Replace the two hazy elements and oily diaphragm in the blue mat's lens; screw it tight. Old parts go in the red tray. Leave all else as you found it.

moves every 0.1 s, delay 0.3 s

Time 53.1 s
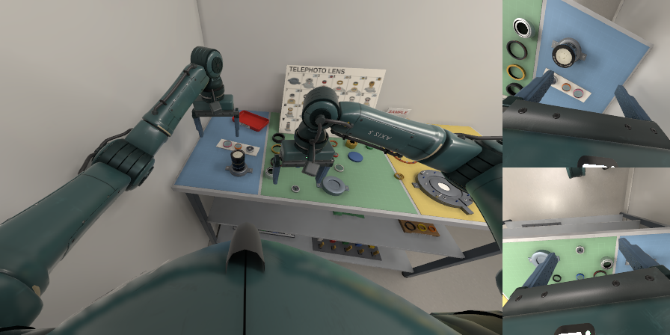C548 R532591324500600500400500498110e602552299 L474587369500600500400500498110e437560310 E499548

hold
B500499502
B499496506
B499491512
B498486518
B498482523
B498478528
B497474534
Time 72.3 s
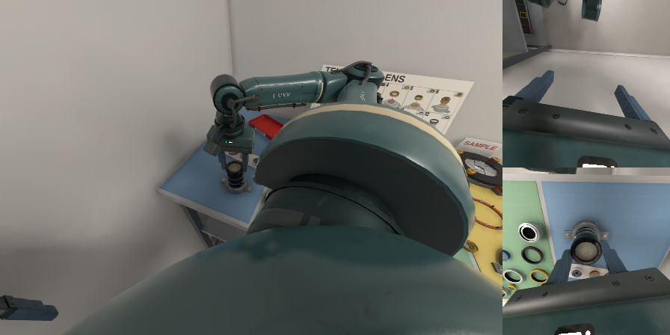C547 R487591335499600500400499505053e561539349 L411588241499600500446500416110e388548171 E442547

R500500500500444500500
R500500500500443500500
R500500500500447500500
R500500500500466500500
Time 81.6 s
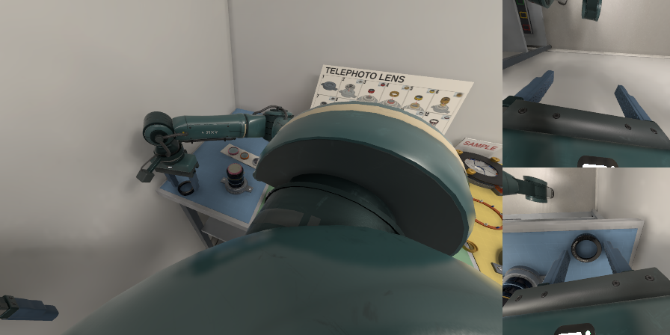C547 R447608331500600500402500522062e519566352 L411589241499600500446500416110e388548171 E442547

R543465504500547500500
R545467504500547499500
R547471504500548499500
R550477505500548499500
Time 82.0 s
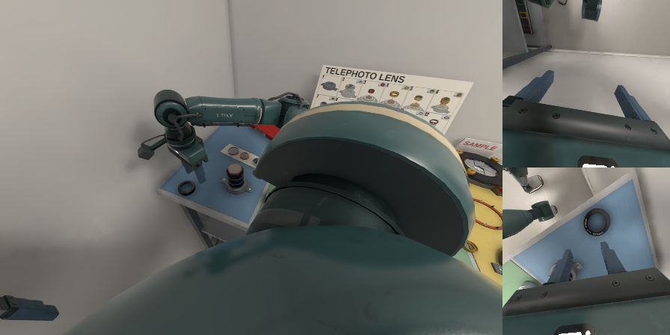C547 R460595332499600500430500571050e528559355 L411589241499600500446500416110e388548171 E442547

R547488504499547500500
R533505503499547500500
R518515501500540499500
R507511500500521499500
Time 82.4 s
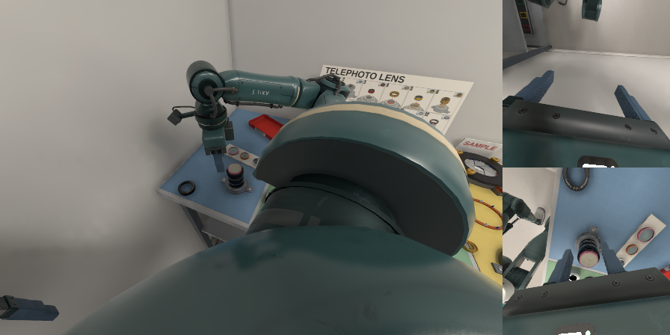C547 R480584334500600500493500600050e548548354 L411589241499600500446500416110e388548171 E442547

R502503501500506500500
R500500501
hold
R499502500
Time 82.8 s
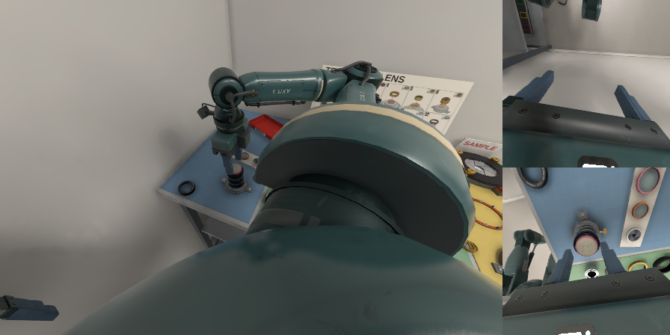C547 R487587334500600500537500593050e561539350 L411589241499600500446500416110e388548171 E442547

R500507500
R500510500
R500508500
R500505500
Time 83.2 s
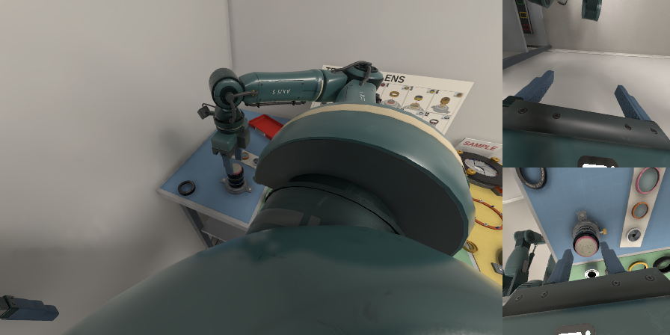C547 R487588335500600500537500593050e561539350 L411589241499600500446500416110e388548171 E442547

hold
R500501500500500500460
R500500500500500500460
R500500500500500500460
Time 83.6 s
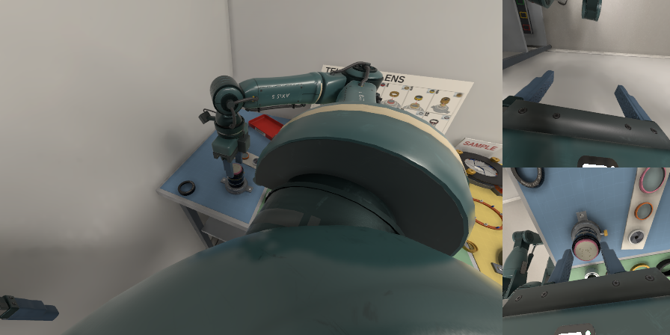C547 R487591335500600500537500593050e561540349 L411589241499600500446500416110e388548171 E442547

R500500500500500500490
R500500500500500500490
R500500500500500500490
R500499500500500500490
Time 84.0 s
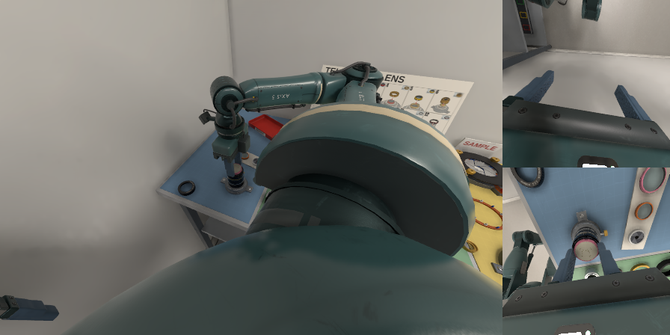C547 R487591335500600500537500593040e561540349 L411589241499600500446500416110e388548171 E442547

R500498500
R500495500
R500492500
R502492506500504500500
R507494520500515500500
R513497534500524500500
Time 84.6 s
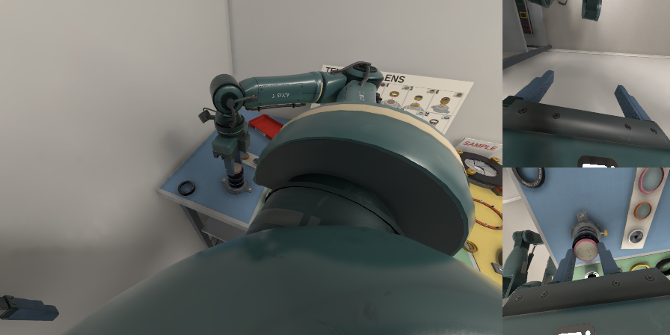C547 R487590335500600500537500593040e561539349 L411589241499600500446500416110e388548171 E442547

R517502544500527500500
R519505549500528499500
R519507550501528499500
R519508550501528500500
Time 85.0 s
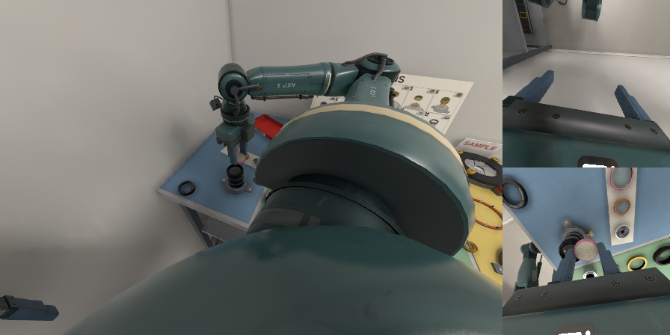C547 R491588345500600500559501581040e566535347 L411589241499600500446500416110e388548171 E442547

R519508550501527500500
R520509550501527500500
R519510550501528500500
R519510550501528499500
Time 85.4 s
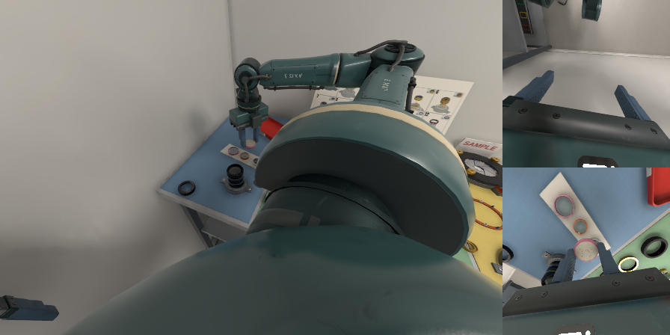C547 R500591366500600499587501550040e571529343 L411589241499600500446500416110e388548171 E442547

R518511549501527499500
R518511549501527500500
R518512549501527500500
R516513545501527500500
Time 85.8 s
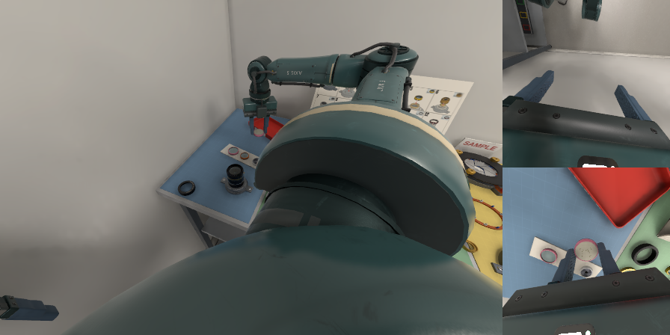C547 R508595388500600499599500511040e570530344 L411589241499600500446500416110e388548171 E442547

R512514535501527499500
R508511524501523499500
R503505511501513500500
R500501503
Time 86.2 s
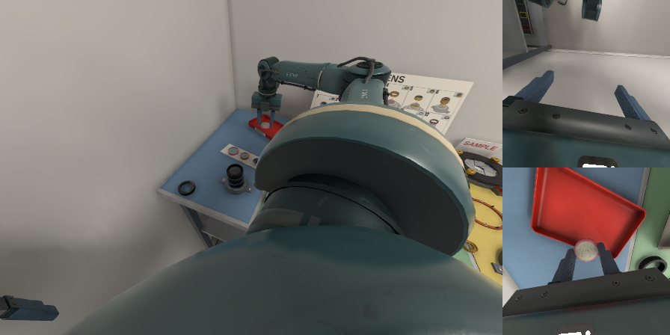C547 R516601407500600500595500470040e564538348 L411589241499600500446500416110e388548171 E442547

R499500499500500500500
hold
R499503499
R500509498
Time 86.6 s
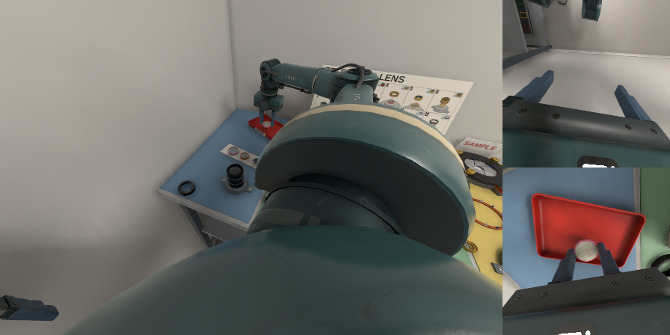C547 R518603412500600500589500455040e560541350 L411589241499600500446500416110e388548171 E442547

R501514497
R502513498
R501510500
R500507500
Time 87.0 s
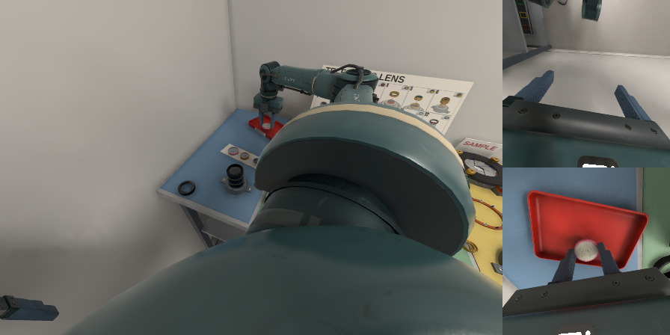C547 R518606411500600500589500455040e560542350 L411589241499600500446500416110e388548171 E442547

hold
R500501500
hold
hold
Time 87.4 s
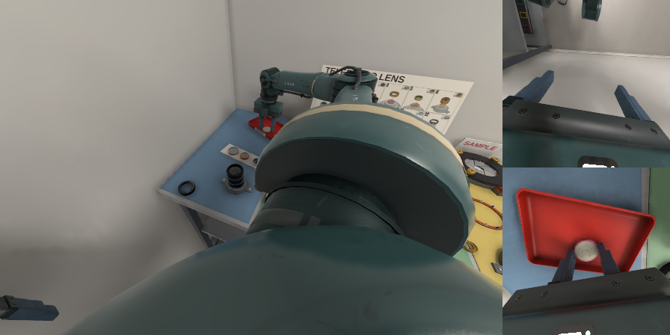C547 R518609411500600500589500455040e560542350 L411589241499600500446500416110e388548171 E442547

R500501500500500500510
hold
hold
hold
R500499500
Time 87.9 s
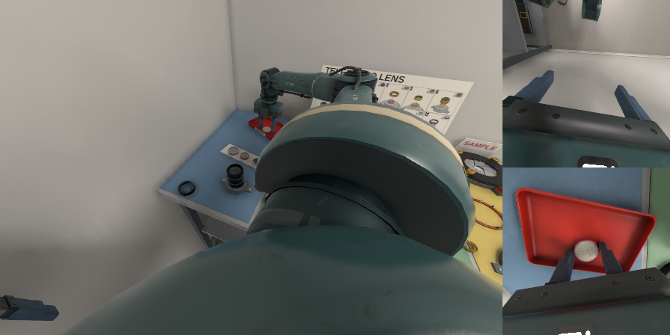C547 R518610411500600500589500455050e560542350 L411589241499600500446500416110e388548171 E442547

R500497500
R500495500
R500493500
R498488496500501500500
R494481486500504500500
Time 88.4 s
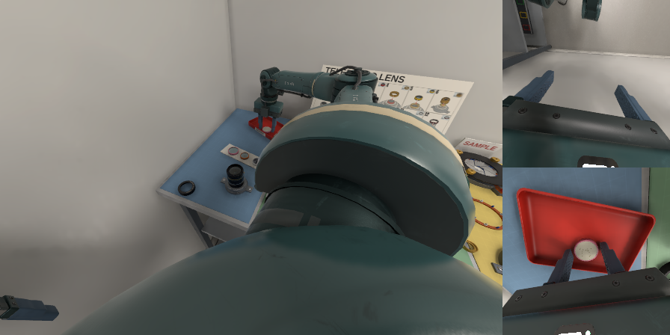C547 R518609411500600500589500455050e561542350 L411589241499600500446500416110e388548171 E442547

R489477473500506500510
R485478461499507500500
R482482454499508500500
R481486451500508500500e515485490
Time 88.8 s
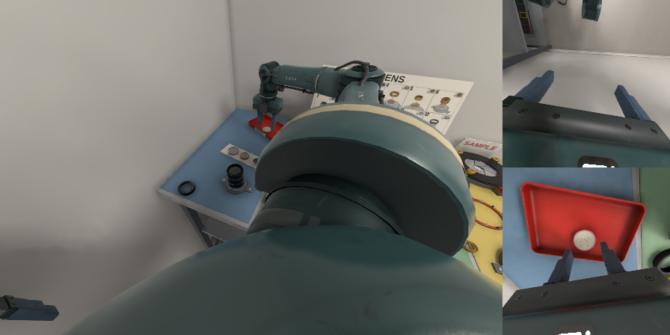C547 R516603407500600500587500452050e562539349 L411589241499600500446500416110e388548171 E442547

R481488449500507500500
R480489449499507500500
R480491449499507500500
R479492449499507501500
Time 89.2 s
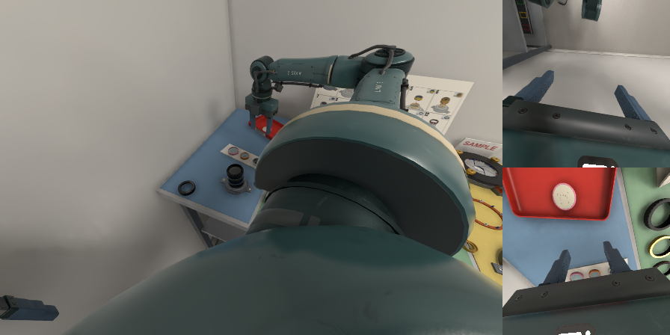C547 R508595387500600501582500442060e569531345 L411589241499600500446500416110e388548171 E442547

R479493449499508501500
R480493449499508500500
R480494449499507500500
R479495449499507500500
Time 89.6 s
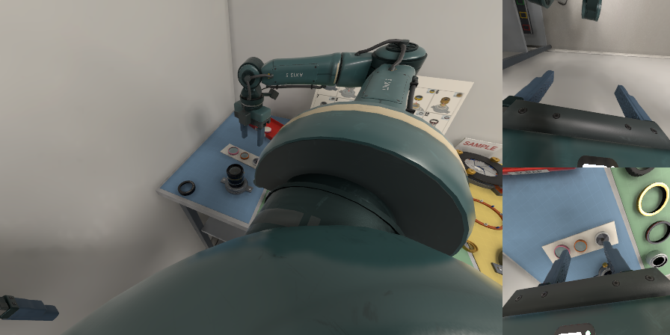C547 R500591366500600500575500434060e571528343 L411589241499600500446500416110e388548171 E442547

R480497452500507500500
R484500462500507500500
R490502474499506500500
R495502487499504500500
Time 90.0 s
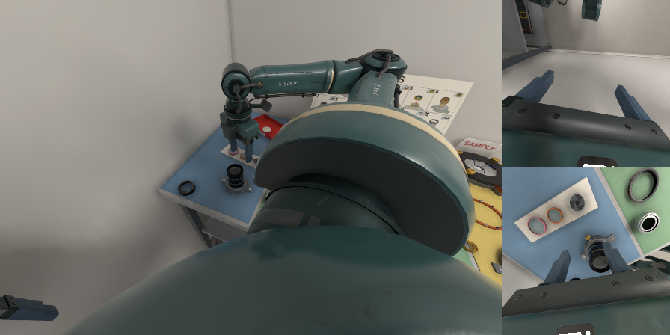C547 R491588344500600500567500426060e567533346 L411589241499600500446500416110e388548172 E442547

hold
hold
R501509501
R501517500
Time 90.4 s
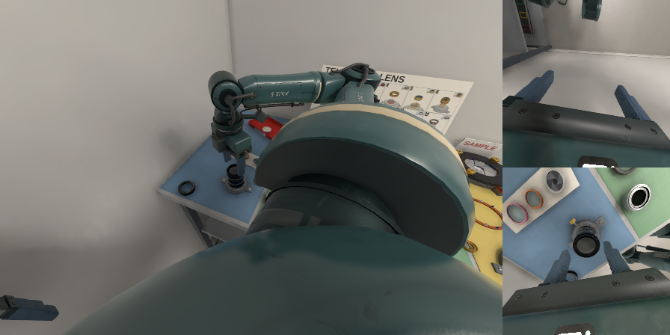C547 R487589335500600500562500421060e560540350 L411589241499600500446500416110e388548171 E442547

R501516500
R500509500
R500504500
R500502500500500501460
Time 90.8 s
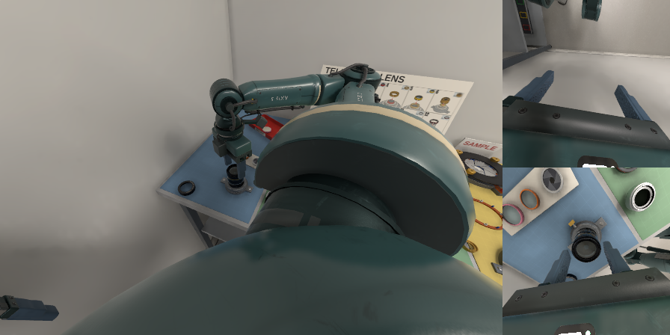C547 R487594335501600500562499421060e561540350 L411589241499600500446500416110e388548171 E442547

R500501500500500501460
R500500500500500500460
R500500500500500500460
R500500500500496500490
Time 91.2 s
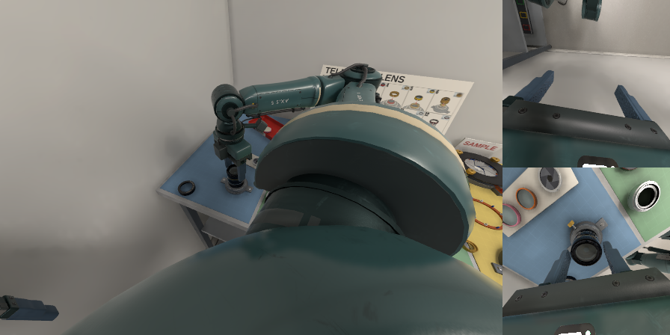C547 R487595335500600500562500421055e561540349 L411589241499600500446500416110e388548171 E442547

R500500500500476500490
R500500500500454500490
R500500500500444500500
R500500500500442500500
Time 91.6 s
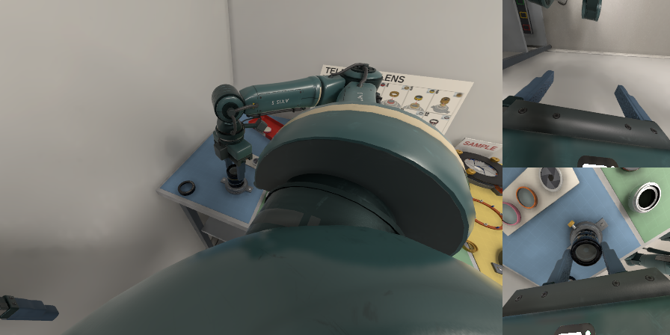C547 R487595335500600500566500425051e561540349 L411589241499600500446500416110e388548171 E442547

R500500500500442500500
R500500500499442500500
R500500500499442500500
R500500500500442500500
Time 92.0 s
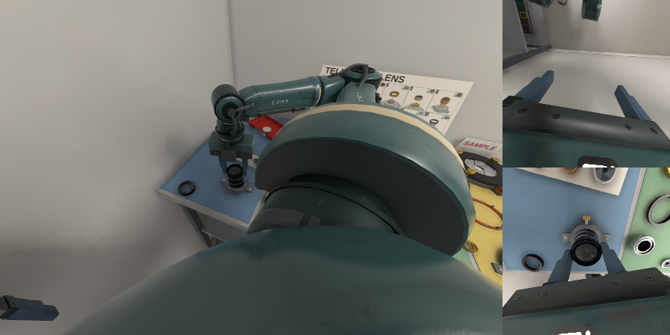C547 R487595335500600500600500496051e561540349 L411589241499600500446500416110e388548171 E442547

R500500500500442501500
R500500500499442500500
R499500500499442500500
R499500500499442501500
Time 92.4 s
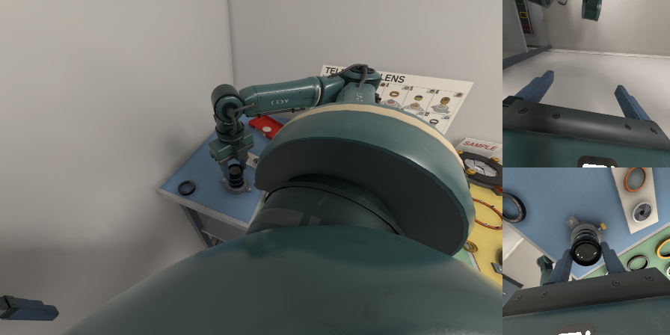C547 R487595335500600500568500573051e561541349 L411589241499600500446500416110e388548171 E442547

R499500500499442501500
R500500500499442500500
R500500500499442500500
R500500500499443500500
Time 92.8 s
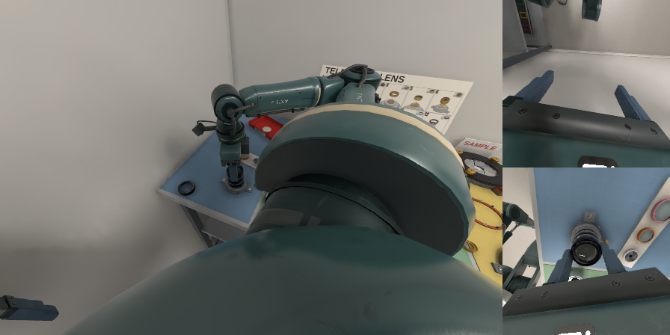C547 R487595335500600500490500599051e561541350 L411589241499600500446500416110e388548171 E442547

R500500500499443500500
R500500500499442500500
R500500500499442499500
R500500500499442499500
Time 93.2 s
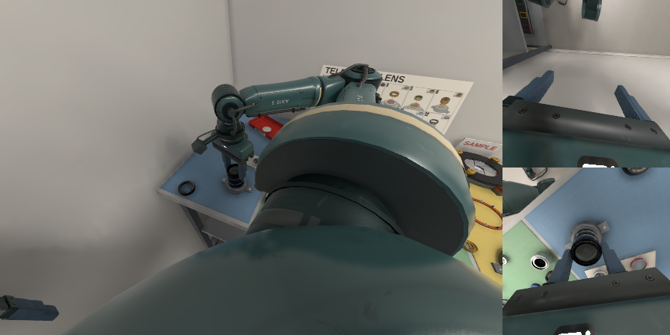C547 R487595335500600501419499558051e561540349 L411589241499600500446500416110e388548171 E442547

R500500500499442500500
R500500500499442499500
R500500500500442500500
R500500500500443500500
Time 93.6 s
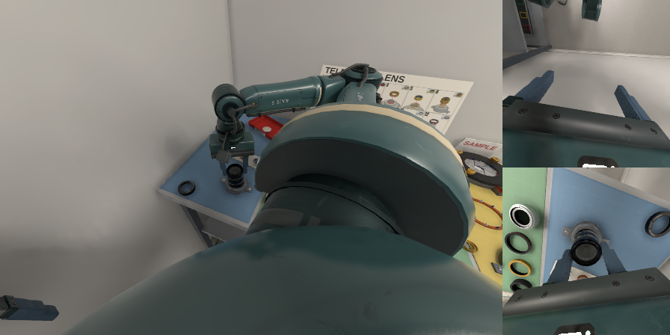C547 R487595335499600500403499477051e561540349 L411589241499600500446500416110e388548171 E442547

R500500500500443500500
R500500500500446500500
R500500500500466500500
R500500500500487500500
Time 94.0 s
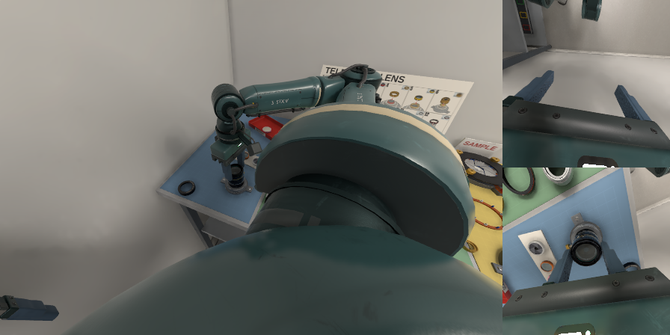C547 R487595335500600500453500412051e561541349 L411589241499600500446500416110e388548171 E442547

hold
hold
R500500500500524500510
R500500500500549500508
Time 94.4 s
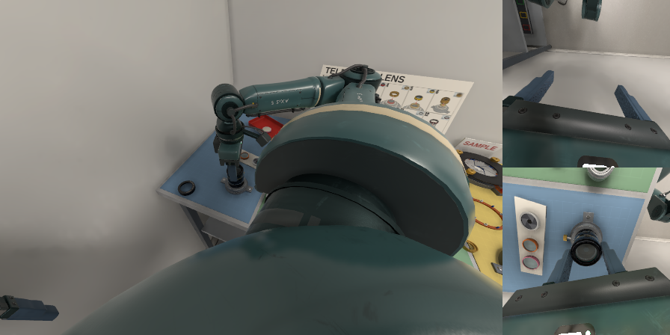C547 R487595335500600500493500400051e561541349 L411589241499600500446500416110e388548171 E442547

R500500500500559500500
R500500500500559500500
R500500500500559500500
R500500500500559499500
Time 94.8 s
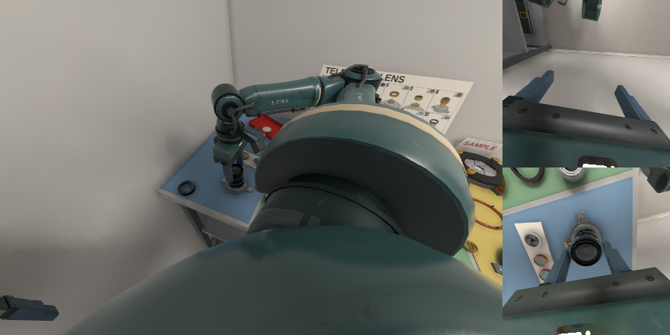C547 R487595335500600500450500414059e561541349 L411589241499600500446500416110e388548171 E442547

R500500500500559499500
R500500500501559500500
R500500500501560500500
R500500500500559500500
